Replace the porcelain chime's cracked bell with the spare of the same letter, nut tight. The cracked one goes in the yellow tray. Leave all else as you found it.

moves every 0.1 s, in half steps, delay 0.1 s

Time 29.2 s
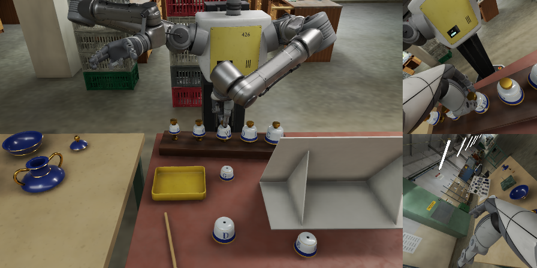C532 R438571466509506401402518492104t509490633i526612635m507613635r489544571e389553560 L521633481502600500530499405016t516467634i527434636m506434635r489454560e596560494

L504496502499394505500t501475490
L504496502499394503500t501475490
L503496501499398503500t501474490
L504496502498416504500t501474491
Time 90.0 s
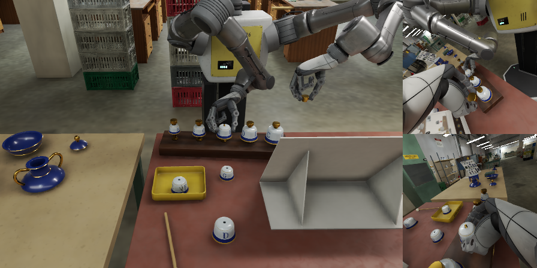C532 R521640483504567426400499494045t513519634i526579635m507581636r489547561e509543491 L584605473500600501598500478017t515469634i526436635m506436636r489454560e660541530

R492442535t499491500i500511500m500510500r500499506 L486500504t496480494
R487422540t499495500r500499506 L463508508500498500500t496480494
R474416527499500498500m500503499r500499505 L437516511500496500500t496480494
R451418496r500498504 L415522513499494498500t497479493i497515494
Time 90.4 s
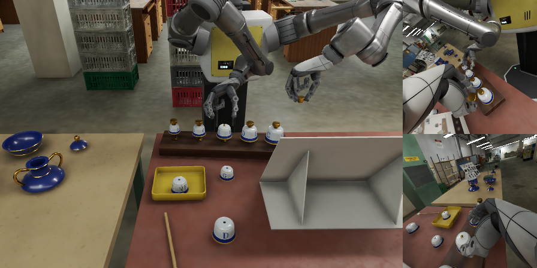C532 R519625490504567426400500494063t512511634i526590635m507591636r489545568e504531495 L578607474500600501598500480017t515469634i526436635m506436636r489454560e658541527

R433426469r500499503 L401524514499492498500t497476492i497516494m500506498
R424436457e381440526 L397526514498492501500t498473491i496518493m500508497
R423442455497502499500e382450532 L397522514498490501500t498472490
R423442455 L398518516498490501500t498472490i496519492
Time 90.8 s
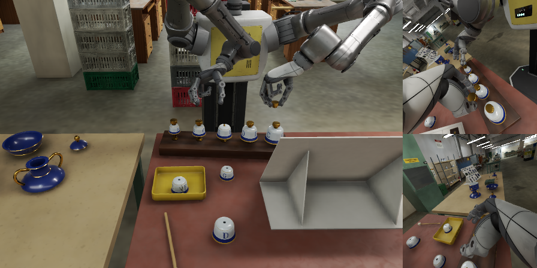C532 R503611481505567426400501494063t512511634i526590635m507591635r489544571e478517501 L556613477501600501599499486017t515469634i525435636m507436636r489454560e647540518

R419444457 L396514517498492501500t498473490
R414448460497500502500 L394508518498492501500t498473490
R412450464 L395506515498490501500t497473490
R411450466e380494568 L400512515499490503500t497473490
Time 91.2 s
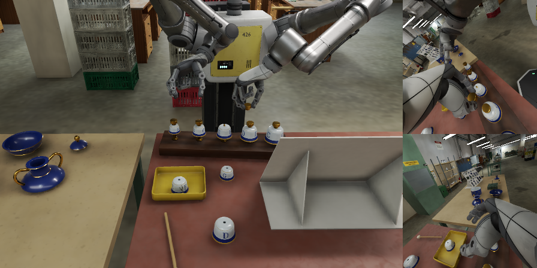C532 R485599472505566425400500494063t512511634i526590635m507591635r489544571e449512513 L534615479501600501600499492017t515468634i526435636m507436636r489454560e631537510

R409452472497502499500e384502575 L418524513499492503500t497473490
R407454476496502500500 L448542510t497473490
R407458480 L474550506498498501500t497473490
R409460484e384556575 L490550503t497473490
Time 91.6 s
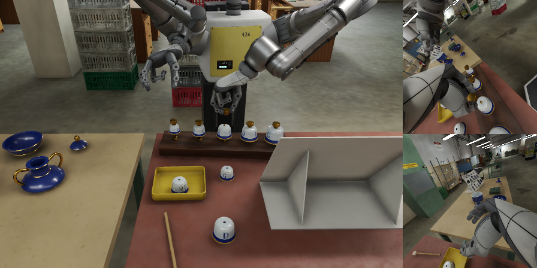C532 R465590466505565424400501494063t512511634i526590635m507591635r489544571e422515531 L521624481501600501600499496017t515468634i526435636m507436636r489454560e619539505

R414464488e394568569 L499536503t497473490
R421468491e413570560 L504516502t497475491i497518492m500507497
R432474495e433564551 L504502502t496481494i498515494m500505498
R446480499 Lt496481494
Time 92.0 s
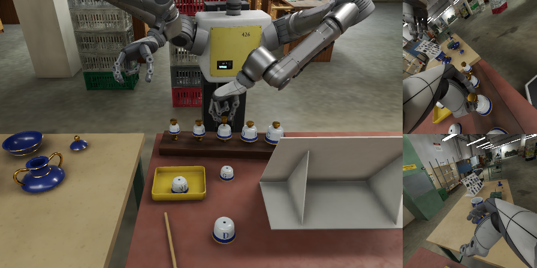C532 R448584464505565424400501494063t512511634i526590635m507591635r489544571e402530546 L520629481501600500600499496017t515469634i526436635m507436636r489454560e619542503

R465486500 Lt496481494
R487492501 Lt496481494
R499496503 Lt496480493
Lt496480493
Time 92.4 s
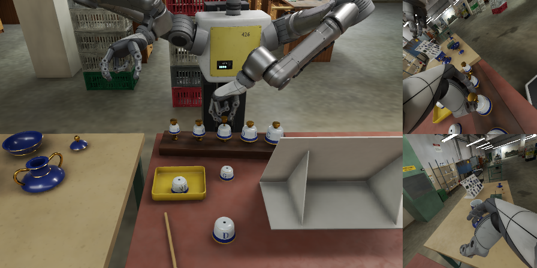C532 R443582463504565424400500494063t512511634i526590635m507591635r489544571e398535550 L521629481500600500600500496017t515469634i527436635m507436636r489454560e619542503

Lt496480494
Lt496480494
Lt496480494
R505496504 L503498505t496480494
L505498504t496480494
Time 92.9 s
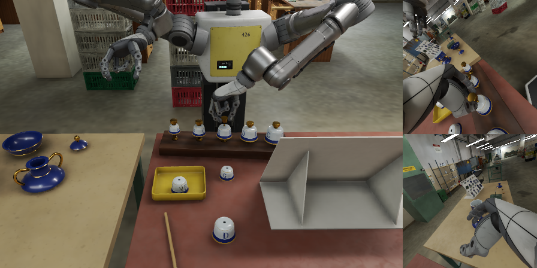C532 R443582464504565424400500495063t512511634i526590635m507591635r489544571e398534550 L521629481501600500600499496017t515469634i527436635m507436636r489454560e619541503

Lt496480493
Lt496480493m500504498
Lt496480494
Lt496480494
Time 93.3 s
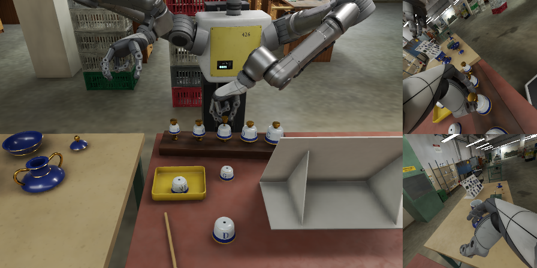C532 R443582464504565424400500495063t512511634i526590635m507591635r489544571e398534550 L521629481500600500600500496017t515469634i527436635m507435636r489454560e619541503

L501502502t496480494
L501506502498498501500t496480494
L501506502t496480494
L501504502t497480494
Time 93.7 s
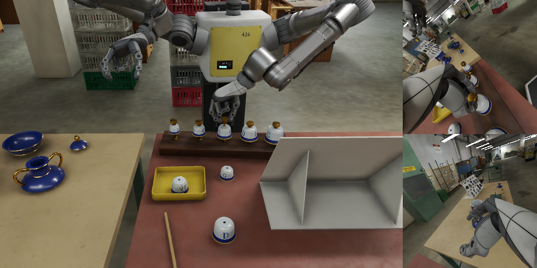C532 R443582464504565424400500495063t512511634i526590635m507591635r489544571e398534550 L521630481500600500600500497017t515469634i527436635m507435636r489454560e619542503

L501504502t497480494
L502504503t497480494
L502504503t497480494
L502504503t497480494
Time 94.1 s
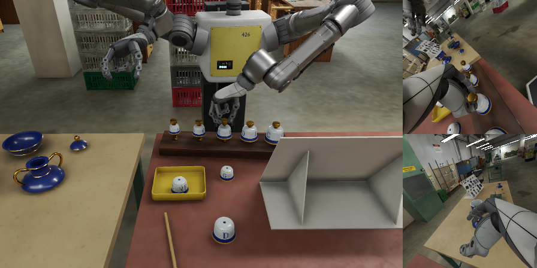C532 R443582464504565424400500495063t512511634i526590635m507591635r489544571e398534550 L521631481500600500600500497017t515469634i527436635m507435636r489454560e619543503

Lt497480494
L502500503500504500500t497480494
L502500503500518500500t497480494
L502500503500538500500t497479493i496515494m500505498
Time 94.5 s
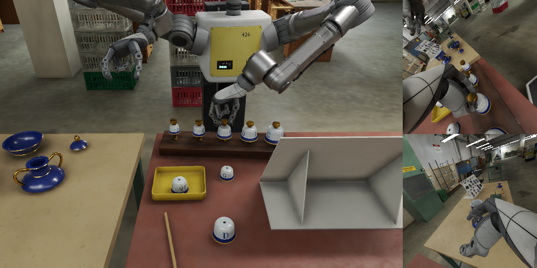C532 R443582464504565424400500495063t512511634i526590635m507591635r489544571e398534550 L521632481500600500600500494017t515469634i527436635m507435636r489454560e619545502

L502500503500566500500t498476492i496516494m500507498
L502500503500590500500t498473490i496518493m499508497
L503500501500602500500t499472490
L503500501502606499500t499472490i496519492m499509496
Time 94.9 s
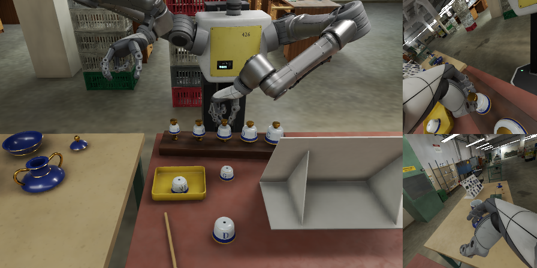C532 R443582464504565424400500495063t512511634i526590635m507591635r489544571e398534550 L521632481500600499583500444016t516468634i527436636m507435636r489454560e613558496

L501500502502606499500t498473490i495519492e396528480
L501500502499604498500t498473490
L501500502499604498500t498473490
L503500501499606498500t498473490
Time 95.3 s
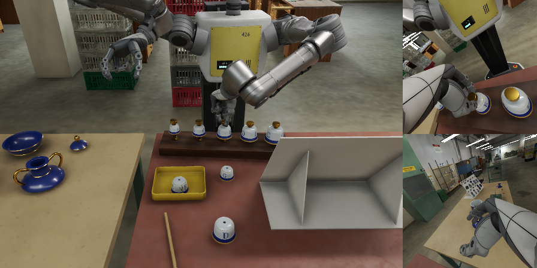C532 R443582464504565424400500495063t512511634i526590635m507591635r489544571e398534550 L521632482499600500519501402016t516468634i526435636m506436636r489454560e593563494

L501500502498606497500t498473490
L501500502496604498500t498474490
L501500502497604499500t498474490i496520491
L500500500497606499500t498474490e436462521
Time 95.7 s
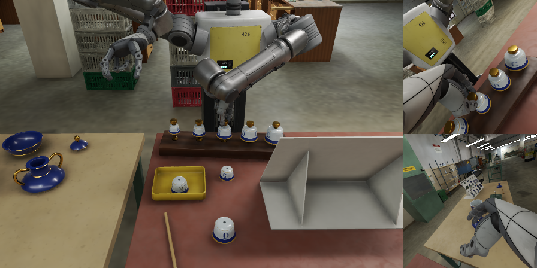C532 R443582464504565424400500495063t512511634i526590635m507591635r489544571e399534549 L521632482499600501444500417016t516468634i526435636m506436636r489454560e576560496

L500500500496606498500t498474491e443440529
L500500500496606498500t498474491
L500500500499606498500t498474491e476448523
L500500500500606500500t498474491
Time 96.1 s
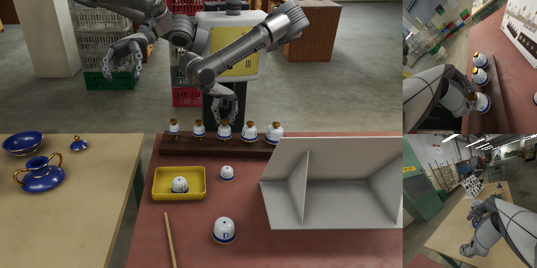C532 R443582464504565424400500495063t512511634i526590635m507591635r489544571e399534549 L521632482500600501402500482016t516467633i526435635m506435636r489454560e569548501

L500500500498604501500t498474491
L499500503498604501500t498474491e531466505
L499500503498606501500t498474490
L499500503498606501500t498474490
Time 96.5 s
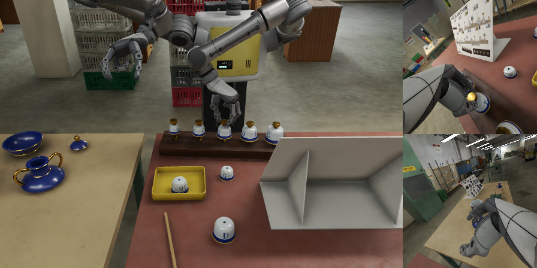C532 R443582464504565424400500495063t512511634i526590635m507591635r489544571e399534549 L521632481501600501417500556016t516468634i526435635m506436635r489454560e575539503

L499500503498606501500t497474490
L499500503500606500500t497474490
L499500503501606502500t497474490
L500500504501604502500t497474490
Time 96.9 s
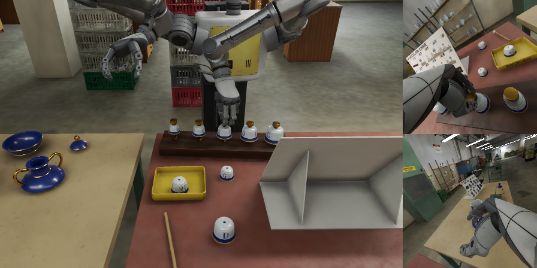C532 R443582464504565424400500495063t512511634i526590635m507591635r489544571e398534549 L521632481501600500482500598016t516468633i526435635m506436635r489454560e592534503

L500500504501604502500t497473490m501508497e600508501
L501500506501602502500t497474490
L501500506499586503500t497473490
L501500506501566502500t497474491
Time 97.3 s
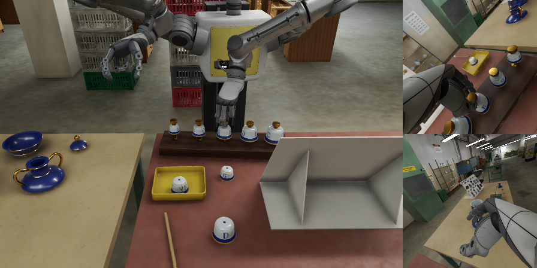C532 R443582464504565424400500495063t512511634i526590635m507591635r489544571e398534550 L521632481501600499555500584017t516468633i526435635m507435636r489454560e611537504

L503500505502538503500t497474491
Lt497474491
Lt497473490
Lt497474491
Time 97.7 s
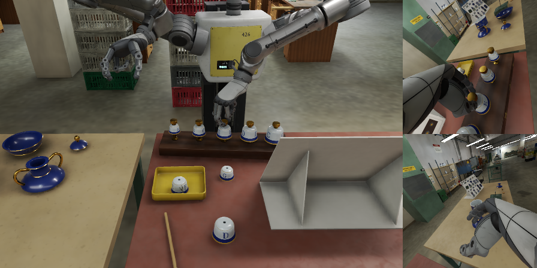C532 R443582464504565424400500495063t512511634i526590635m507591635r489544571e398534550 L521632481500600499573501568017t516468633i526435635m507435636r489454560e615539504

Lt497479493i497516494m499507497
Lt499492498i499506498m500503499
Lt500501500i500499500m501500500
L501500506500494500500m501499500
L500500504500488500500t500501500
L500500504502468499500t500501500i499500500m500500499e469488499
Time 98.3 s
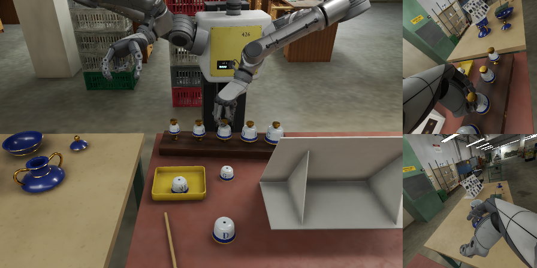C532 R443582464504565424400500495063t512511634i526590635m507591635r489544571e398534550 L521632481500600499571501570021t515470634i526433636m508433636r489454560e615538504

L502500503502444499500t500502500i500498500m500498500
L502500503500420500500t499505500i500493499m499493499r500501503
L501498502500398500500t499504500i500492499m499492499r500501506e403484497
L501496502499388498500t500501500i500495500m499495499r500501506
